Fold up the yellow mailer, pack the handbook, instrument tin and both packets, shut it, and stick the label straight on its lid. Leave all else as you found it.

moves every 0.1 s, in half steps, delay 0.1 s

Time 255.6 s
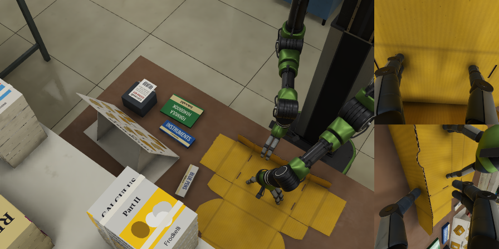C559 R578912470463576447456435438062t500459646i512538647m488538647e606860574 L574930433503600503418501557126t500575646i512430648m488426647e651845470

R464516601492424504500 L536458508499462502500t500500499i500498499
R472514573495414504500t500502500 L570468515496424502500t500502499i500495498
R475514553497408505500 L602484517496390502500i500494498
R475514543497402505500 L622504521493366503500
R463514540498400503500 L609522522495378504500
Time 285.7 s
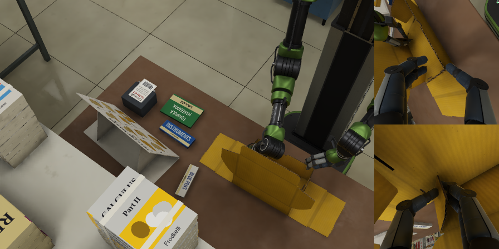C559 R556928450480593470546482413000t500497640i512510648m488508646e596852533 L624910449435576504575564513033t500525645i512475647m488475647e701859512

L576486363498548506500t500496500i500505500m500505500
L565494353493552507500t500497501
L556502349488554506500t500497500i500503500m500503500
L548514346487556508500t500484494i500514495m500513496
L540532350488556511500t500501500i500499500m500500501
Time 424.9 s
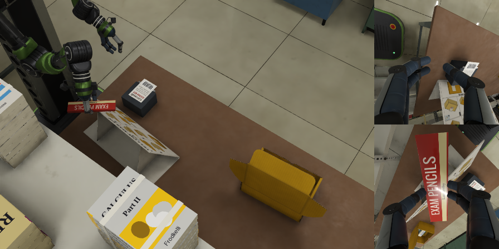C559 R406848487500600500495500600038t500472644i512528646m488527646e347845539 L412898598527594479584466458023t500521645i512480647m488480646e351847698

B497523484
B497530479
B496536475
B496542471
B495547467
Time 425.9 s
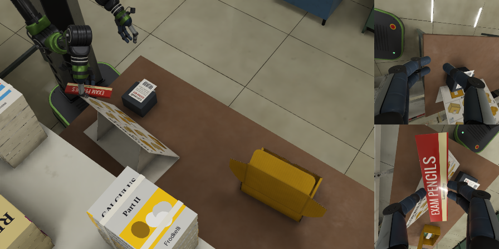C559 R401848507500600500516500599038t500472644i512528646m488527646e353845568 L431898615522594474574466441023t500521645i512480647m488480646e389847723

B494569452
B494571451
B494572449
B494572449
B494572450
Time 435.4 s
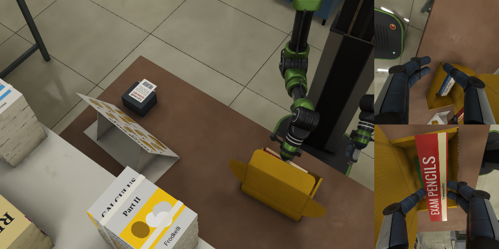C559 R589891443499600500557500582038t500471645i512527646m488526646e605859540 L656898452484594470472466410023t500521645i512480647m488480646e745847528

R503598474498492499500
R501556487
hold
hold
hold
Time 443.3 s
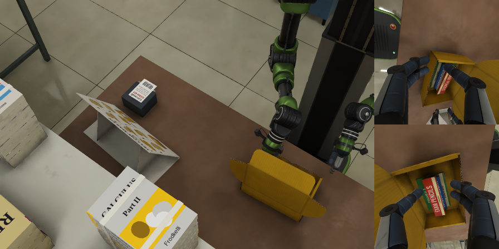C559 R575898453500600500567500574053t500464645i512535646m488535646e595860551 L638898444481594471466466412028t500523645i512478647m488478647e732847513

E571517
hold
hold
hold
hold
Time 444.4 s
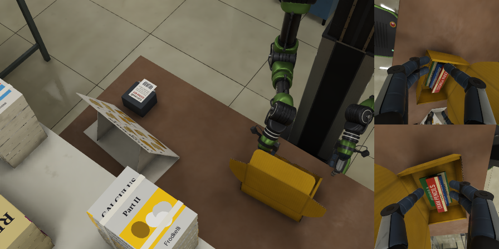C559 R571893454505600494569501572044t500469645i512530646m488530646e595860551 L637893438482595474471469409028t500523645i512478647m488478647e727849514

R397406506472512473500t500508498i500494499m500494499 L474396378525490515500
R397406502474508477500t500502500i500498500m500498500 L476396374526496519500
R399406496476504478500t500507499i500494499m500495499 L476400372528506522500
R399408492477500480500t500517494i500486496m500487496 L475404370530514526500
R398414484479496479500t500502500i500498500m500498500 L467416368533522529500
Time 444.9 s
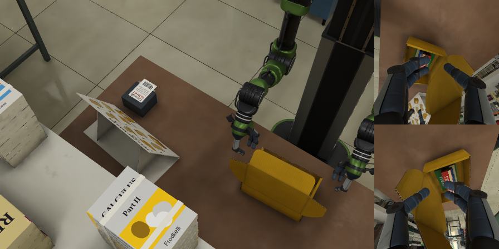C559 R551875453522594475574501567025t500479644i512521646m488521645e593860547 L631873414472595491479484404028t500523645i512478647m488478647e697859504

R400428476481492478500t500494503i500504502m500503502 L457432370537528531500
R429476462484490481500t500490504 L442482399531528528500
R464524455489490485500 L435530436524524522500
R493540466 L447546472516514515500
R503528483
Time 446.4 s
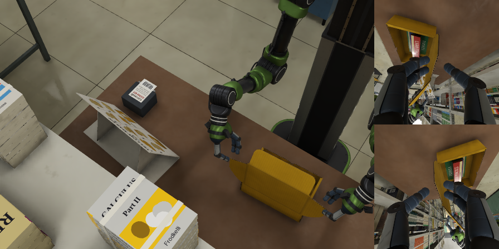C559 R537870445536587466570499572028t500477645i512522647m488522647e581858535 L617870393454587519462501407028t500523645i512478647m488478647e680857471

hold
hold
hold
R508518494500498500500 L492518506
R517536485500496500500 L481536511
R525554477498496501500 L474554515
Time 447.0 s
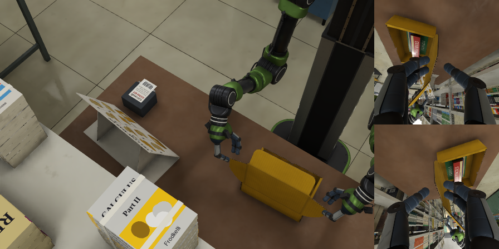C559 R537871444536587466569499572028t500477645i512522647m488522647e581858535 L617872393454587519462501407028t500523645i512478647m488478647e680857471

R525556477498496501500 L472556515498500501500
R519542484498496501500 L482542513
L489522510
hold
hold
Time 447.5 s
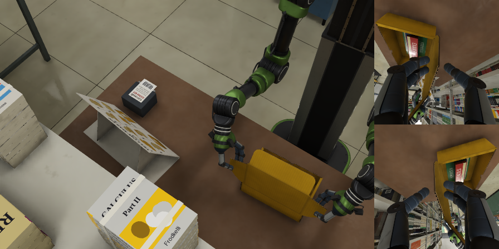C559 R541880440537587467567500574028t500477645i512522647m488522647e583858536 L613880395454587519462500408028t500523645i512478647m488478647e680858475

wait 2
Rt500505500i500495500m500495500 Lt500495500i500505500m500505500
hold
Rt500505500i500495500m500495500 Li500505500m500505500
Rt500505500i500495500m500495500 Lt500495500i500505500m500505500
Rt500505500i500495500m500495500 Lt500495500i500505500m500505500
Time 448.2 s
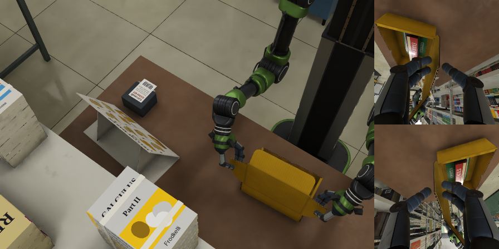C559 R541880440537587467567500574019t500482645i512517647m488517647e583858536 L613880395454587519462500407019t500519645i512483647m488482647e681858475

Rt500505500i500495500m500495500 Lt500495500i500505500m500505500
Rt500505500i500494500m500495500 Lt500495500i500505500m500505500
Rt500505500i500494500m500495500 Lt500495500i500505500m500505500
Rt500505500i500494500m500494500 Lt500495500i500506500m500505500
Rt500505500i500494500m500494500 Lt500495500i500506500m500506500
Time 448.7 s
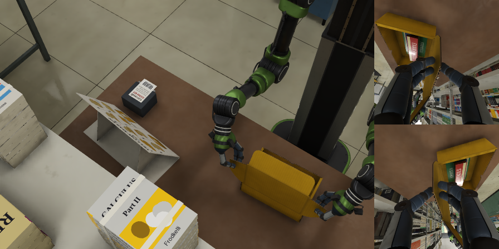C559 R541880440537587467567500574004t500489645i512510647m488511647e583858536 L613880395454587519462500407005t500511645i512490647m488489647e681858475

Rt500506497i500495497m500495497 Lt500499500i500501500m500502500
Rt500518490i500487493m500485492 Lt500488494i500509495m500511495
Rt500528481i500479487m500477486 Lt500476485i500518490m500520489
Rt500529479i500477486m500474485 Lt500469478i500524485m500526484
Rt500529480i500476486 Li500523486m500525485
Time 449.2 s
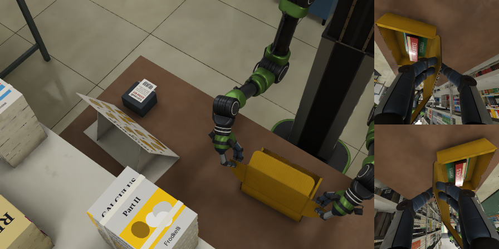C559 R541880440537587467567499574000t500493644i512506646m488508646e583858536 L613880395454587519462500408000t500508645i512494646m488492647e681858475

Lt500471480i500524486m500526485
Rt500528481
hold
hold
R510498511500538500500 L509498514500460500500
R519498522500576500500 L513498527500422500500
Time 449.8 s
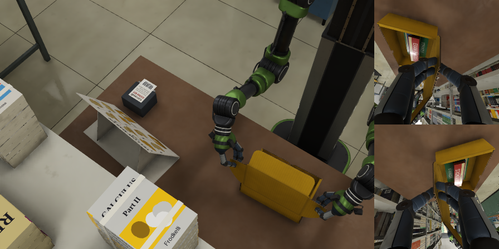C559 R541880440537587467567499574000t500493644i512505646m488508646e583858536 L613880395454587519462500408000t500507644i512494646m488492646e681858475

R531498529501604502500 L513498542500396500500
R539496532498610501500 L512498550500390500500
R540496525500602496500i500478487m500473485 L505496548506398504500
R539496517500592487500 L499496545512408507500
R537496509501576478500 L492498539520424510500
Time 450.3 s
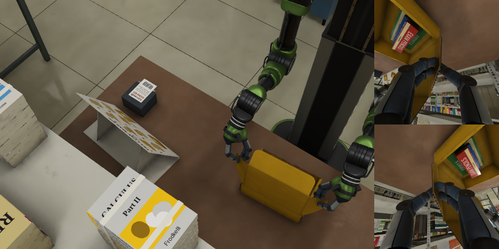C559 R546880445514587452597498524000t500493644i512505645m488508646e593860548 L614880402451587492520502402000t500507644i512495646m488492646e686860489

R537498505498562472500 L486498537524438513500
R538498500495552469500 L483498534524446518500
R540498497491550471500 L479498536523450520500
R541498489490550474500 L473498532518450520500
R543500489488550479500 L471500533514450520500t500472482
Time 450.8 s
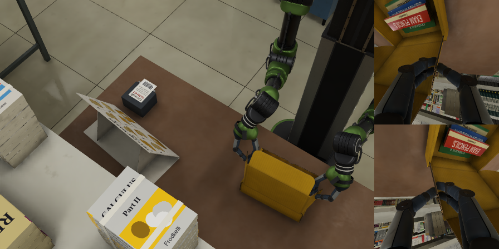C559 R553880445506584447596481481000t500494643i512506645m488508646e594860548 L612880408450584481560518422000t500506643i512494646m488492646e687860490

R544512510479536492500t500527483i500475486 L488512545498464523500
R546526538468522506500 L513526560481480526500
R549540561458508519500 L531540571465494530500t500473483i500527485
R550550569455500526500t500526484i500473484m500475486 L542552575459500530500
R546558565456496525500 L539560570458504528500
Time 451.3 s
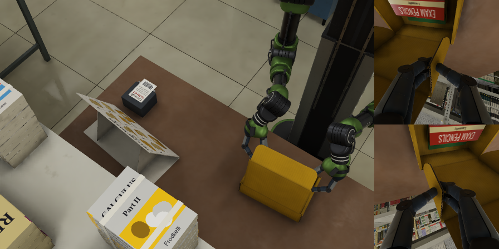C559 R560883448494575434589473462000t500494643i512508647m488507646e597860560 L611883416443575466573527437000t500506643i512492647m488493646e696860498

R538562557459492526500 L535564561459506526500
R530566550462488527500 L533568551459512521500i500528483
R526570545464484528500 L531574543460516519500
R523572540468484526500 L529578537461516516500
R521570535472484524500 L524576533465516514500
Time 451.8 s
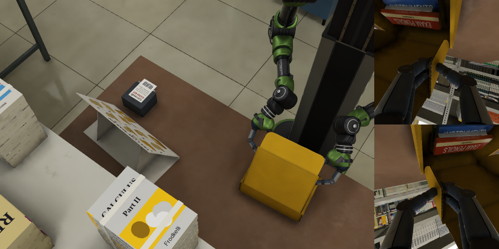C559 R567894459485551415594482472000t500494643i512508647m488507646e597853587 L618893427431551449567518428000t500505643i512492647m488493646e720853510

R516554521480488518500i500472483 L515558524476512511500t500475484
R512532512 L507538514
hold
hold
Rt500525485i500471482m500476486 L502510504
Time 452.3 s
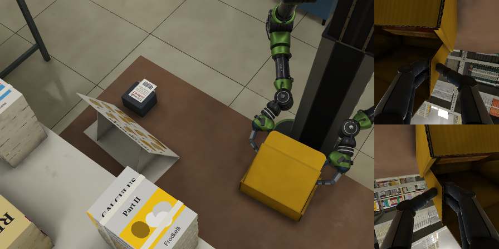C559 R569903463485537408597490480000t500494643i512508647m488506646e595851592 L621902431424536446560510421000t500505643i512492647m488493646e726851510

Lt500475485i500529482
Lt500481489i500523487m500519490
Lt500493497i500508496m500507497
Lt500501500i500499500m500499500
R502502499 Lt500502500i500498500m500498500
Ri500470481 Lt500503500i500497500m500497500
Lt500503500i500496500m500496500
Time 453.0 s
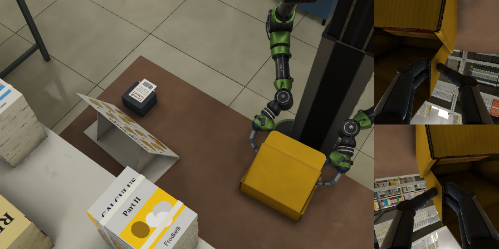C559 R569903464485536408598490480000t500494643i512508647m488506646e595851592 L621903431424537447560510421000t500508643i512490648m488491646e726851511

Lt500509501i500491499m500492500
Lt500511501i500493499
Lt500512501
Lt500505501
L500500500t500499501
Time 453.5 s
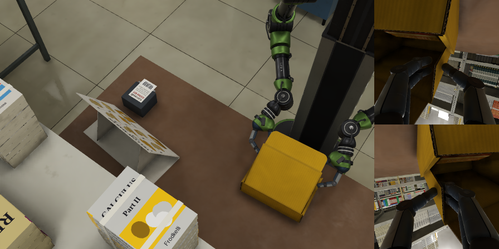C559 R569902464485536408598490480000t500494643i512507647m488507646e595851592 L621903431424538447560511421020t500520644i512482647m488483646e726851511

Rt500524486
hold
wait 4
Ri500470480 L499500498
hold
hold
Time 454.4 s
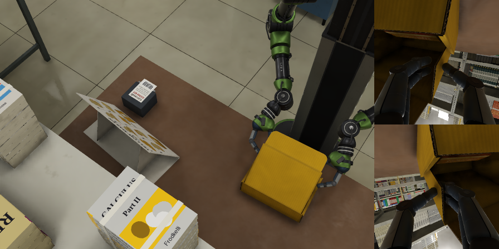C559 R569902464485536408598490481000t500494643i512507647m488507646e595851592 L621903431424538447560511421020t500519645i512482647m488483646e726851511

hold
L535484528t500504500i500496500m500495500
L567464559500504496500t500513500i500487500m500486500
Rt500523487i500470479 L580436586500518482500t500520500i500480500m500479500
L565412591504532465500t500525500i500475500m500474500
L523394573512540455500t500523500i500476500m500476500
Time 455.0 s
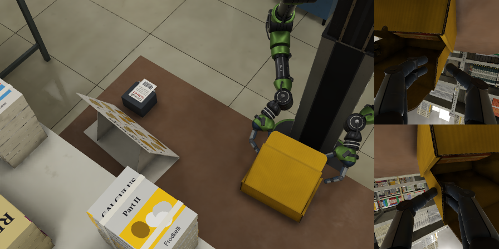C559 R569902464485536408598490481000t500494643i512507647m488507646e595851592 L628899438424540449558509419043t500531646i512471647m488471646e735845512

L481384549520540449500
L439392515530536451500
L406408484536534454500
L388436460541534456500
L380462441546538456500
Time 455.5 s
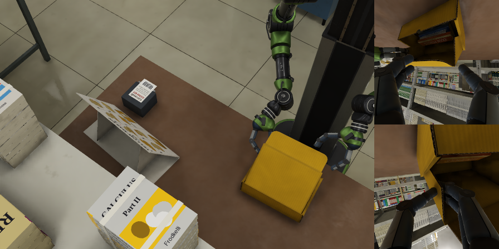C559 R569902464485536408598490481000t500494643i512507647m488507646e595851592 L626880447432569474540506409089t500553646i512447647m488447646e734846513

L378486429549542455500
L378508418555546452500
L381522415559550451500
L387534414559550451500
Rt500522488i500469478 L394542419558548453500
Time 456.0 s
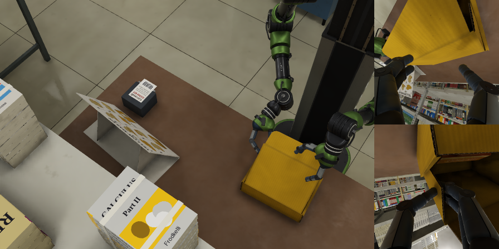C559 R569902463485536408598490481000t500494643i512507647m488507646e595851592 L602879435456588518520529406089t500554646i512447647m488447646e685860490

L409548428552542460500
L424554441546536465500
L434558449541530470500
L449576462535524475500
L462602476528518480500
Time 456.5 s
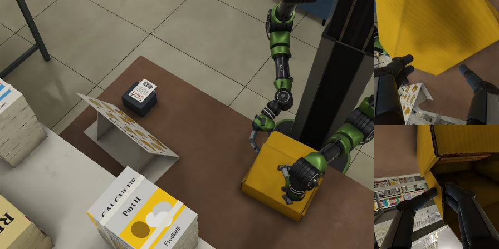C559 R569902463485536408598490481000t500494643i512507647m488507646e595850592 L585888422491581557506558419089t500554646i512447647m488447646e652847460

L480602490518512487500
L493572499510506493500
L501538502
hold
L503504501
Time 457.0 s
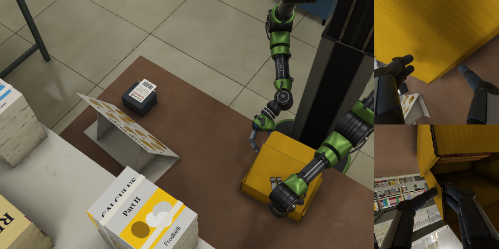C559 R569902463485536408598490481000t500494643i512507647m488507646e595850592 L580903419504572569505569427089t500554646i512447647m488447646e640835449

hold
hold
Rt500511495i500482490m500486494 L505512506497500499500
Rt500499500i500499500m500499500 L508522512496500500500
Rt500499500i500501500m500501500 L509524515
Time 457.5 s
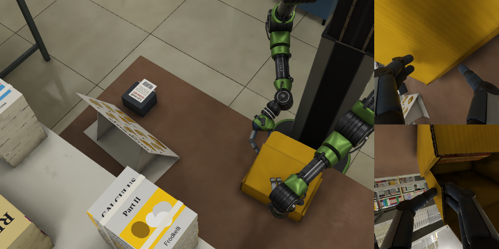C559 R569902463485536408598490481000t500494643i512507647m488507646e595850592 L580905419504573568505568427089t500554646i512447647m488447646e640835450

Rt500498500i500502500m500502500 L509514515
Rt500497500i500503499m500503499
Rt500491501i500509499m500508500
Rt500488502i500509499m500508500
Rt500493502i500506500
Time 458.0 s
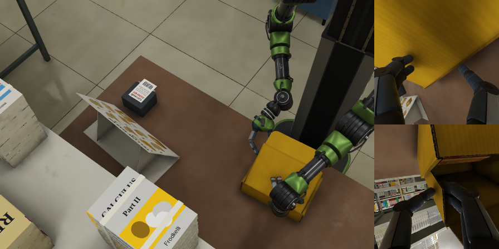C559 R569903463486537408598490481010t500487644i512514647m488514646e595851592 L581907421504574567505567426089t500554646i512447647m488447646e642837452

Rt500497501
hold
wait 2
R509482549 Li500501500
R521464592503496501500
R546454622517482508500 L504500503
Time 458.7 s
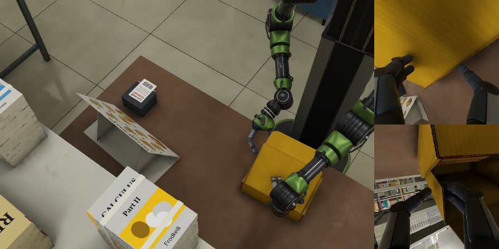C559 R570902466486538409598490481020t500481645i512518647m488518646e595850593 L581907421504574568505567426090t500554646i512446647m488447646e642837452

R573452618532464516500
R597456594545446525500 Li500502500
R612464565554434530500
R622470540560428534500 L502502499498500501500
R628476524561424536500
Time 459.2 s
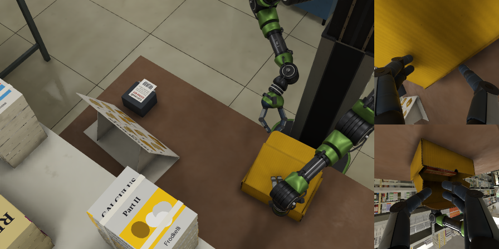C559 R586894486504559419600504508020t500481645i512519647m488518646e577837611 L581907421504574567505567426090t500554646i512447646m488447646e642837452

R634478512559422536500
R633480502557422537500 Li500503501
R630480490558422539500
R620482473555422538500
R587484441549428534500
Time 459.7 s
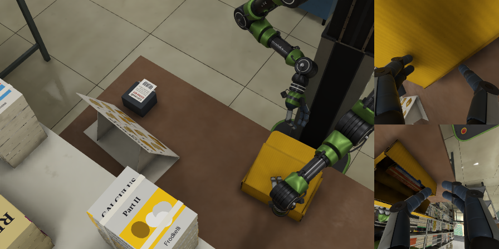C559 R610891488518588456579514559020t500481645i512519647m488518646e563843595 L581907421504574567505567426090t500554646i512446646m488447646e642838452

R551486416540440528500 L504500503
R521488426525460519500
R507490453 Li500503501
R500496482504490505500
R501498497 Li500504500
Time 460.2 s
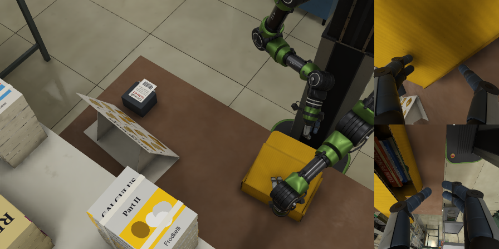C559 R619889477513597481554509584020t500481645i512519647m488518646e581855577 L581907421504574567506567426090t500554646i512446647m488447646e642838452

Li500504500
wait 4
R503500501
hold
hold
R492498484
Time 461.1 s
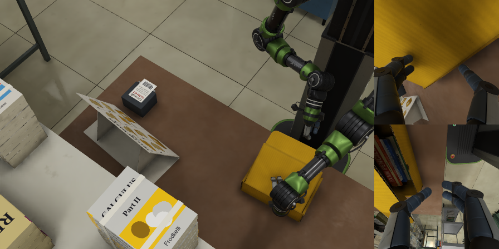C559 R619889476513597481553509584020t500481645i512519647m488518646e581856576 L581907421504574567506567426089t500554646i512447646m488447646e642838452

R484498470 L504500503497502499500
R479502464
R482510466 L504502505i500504501
R487518477495500504500
R493528486490500507500
